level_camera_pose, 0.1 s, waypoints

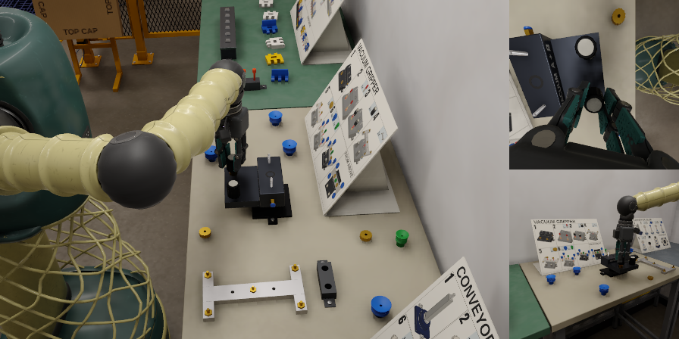R -84 897 1096, 0 100 0, -93 0 37, 28. Camera 1017, -2 65 76, 100 3 0
R479724524500600500407500537028

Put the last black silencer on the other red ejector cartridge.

R479726524500600500407500537000
